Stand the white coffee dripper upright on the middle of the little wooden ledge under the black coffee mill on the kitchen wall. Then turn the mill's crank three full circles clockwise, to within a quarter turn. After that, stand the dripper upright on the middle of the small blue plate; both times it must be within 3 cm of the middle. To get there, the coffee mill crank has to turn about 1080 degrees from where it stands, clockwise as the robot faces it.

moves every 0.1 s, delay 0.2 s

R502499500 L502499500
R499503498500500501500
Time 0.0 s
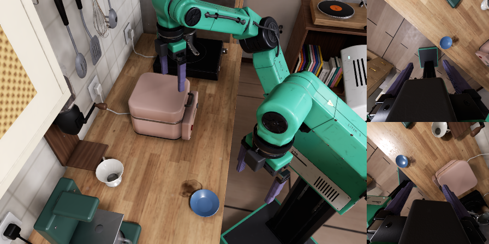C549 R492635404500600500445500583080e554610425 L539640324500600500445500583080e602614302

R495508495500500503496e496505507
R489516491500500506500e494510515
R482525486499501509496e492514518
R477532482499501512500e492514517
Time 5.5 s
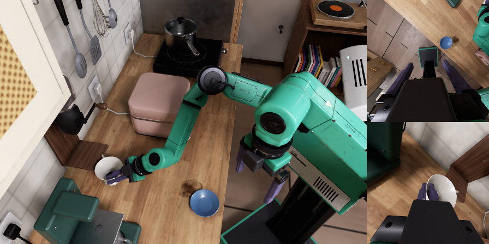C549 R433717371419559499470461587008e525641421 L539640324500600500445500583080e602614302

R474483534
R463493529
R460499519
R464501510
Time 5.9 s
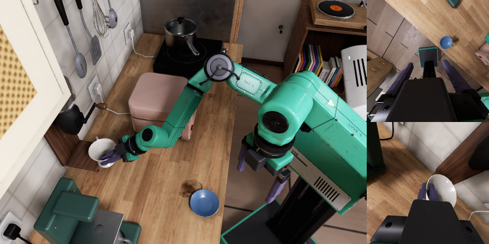C549 R427707384419559499470461587008e528639426 L540639324500600500445500583080e602614302

R474500504501500501500
R485499502
R495498501
R500498500
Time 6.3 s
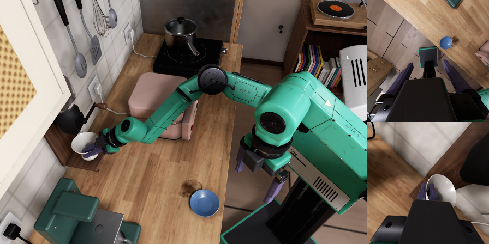C549 R409708390420560499470460587008e523645416 L539640324500600500445500583080e602614302

hold
hold
hold
hold
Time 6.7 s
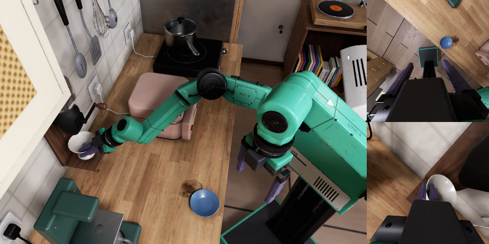C549 R408708390419559500470460587008e522645415 L539640324500600500445500583080e602614302

R503498499
hold
hold
hold
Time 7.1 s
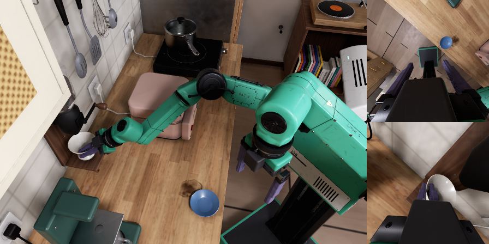C549 R408708390419559500470460587008e522645415 L539640324500600500445500583080e602614302

R503501500
R503505500
R503506500
R502506500500500501522
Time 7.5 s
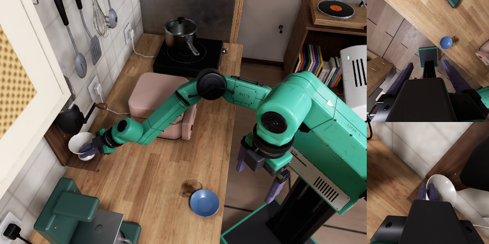C549 R409710390419559500470460587008e522646415 L539640324500600500445500583080e602614302

R502503500
hold
hold
hold
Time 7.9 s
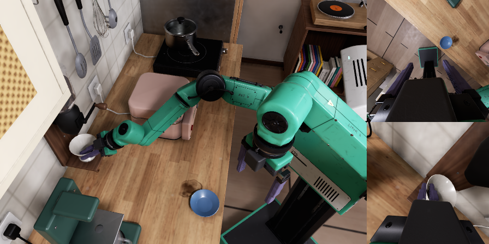C549 R409711390419558500471460587008e522648415 L540640324500600500445500583080e602614302

hold
hold
hold
R504497500
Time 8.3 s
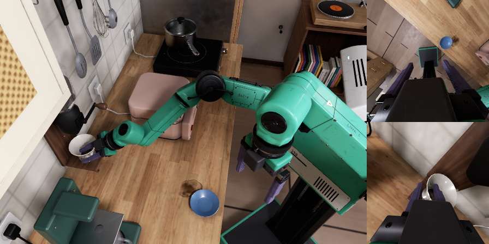C549 R408712390419559500471460587030e522648415 L539640324500600500445500583080e602614302

R508494500
R514489500500500500507
R523483501
R531476502499501500507
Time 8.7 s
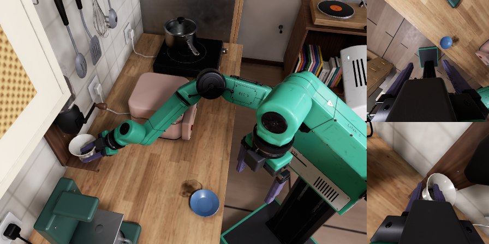C549 R410710390419559500471460587030e522647417 L539640324500600500445500583080e602614302

R536470508497505499500
R536467514494509498504e521478526
R529470518491512497500
R522474520490514496503
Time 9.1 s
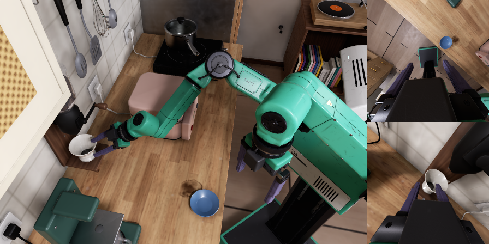C549 R423699392419559501475463590046e529639428 L539640324500600500445500583080e602614302

R518476521489515496500
R517477522489516496503
R518477522489516496500
R519476522490515496500
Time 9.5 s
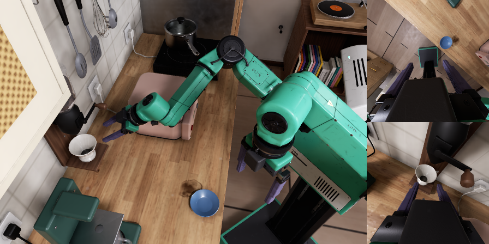C549 R433688401423563507492480598052e537633438 L539640324500600500445500583080e602614302

R517478520491514496500
R515481517492512497503
R511486513494509498500
R508491509496506498500e504495500
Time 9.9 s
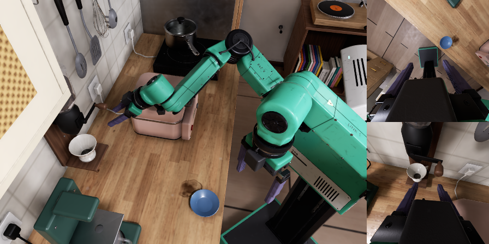C549 R439679409428568513512495599055e543632444 L540640324500600500445500583080e602614302

R505495505498504499500
hold
hold
hold
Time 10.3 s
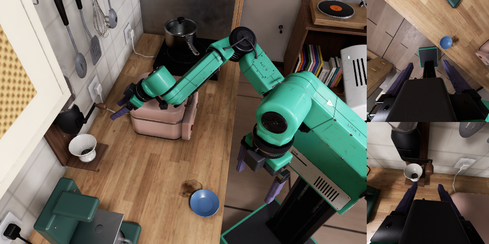C549 R442676412430570514520500598055e546631446 L539640324500600500445500583080e602614302

hold
hold
R501499500
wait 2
R502498500
hold
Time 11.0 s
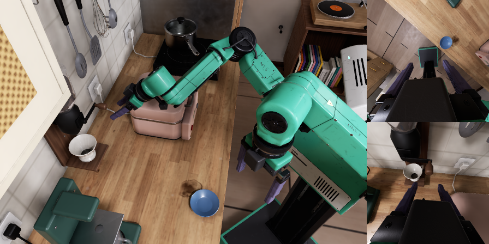C549 R442675413431570514520500598055e546631445 L539640324500600500445500583080e602614302

R501499501500500500495
R495499502
R488499502500500500485
R480499504
R475499505500500500494
R478499505
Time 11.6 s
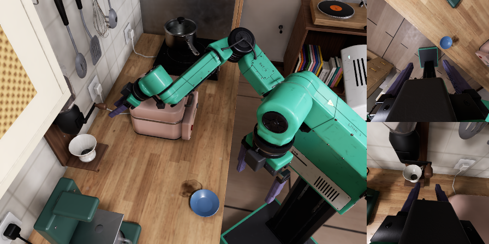C549 R439676413431571515520500598040e544631444 L540640324500600500445500583080e602614302

R484499503
R493497501
hold
hold
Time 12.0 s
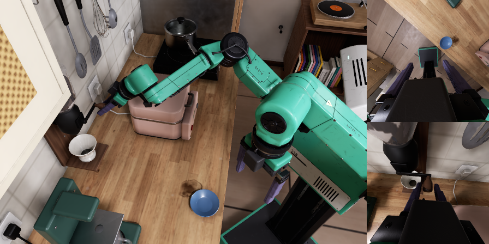C549 R428676415431571515520500598034e538631437 L539640324500600500445500583080e602614302

R502499500500499501488
hold
R501500500500500500500
hold
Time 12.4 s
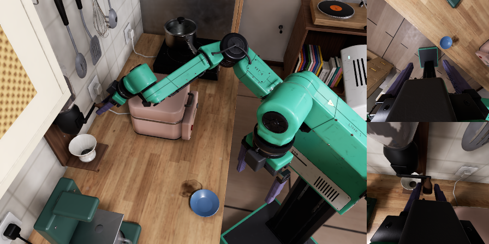C549 R428676415431571514520500598034e538631437 L540640324500600500445500583080e602614302

R502499500500500500496
hold
hold
hold
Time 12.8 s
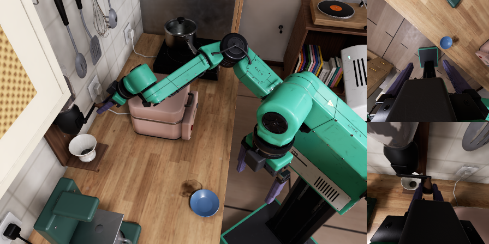C549 R428676415431571514520500598023e538631438 L539640324500600500445500583080e602614302

R501511499
R501525496
R498537484
R495541471
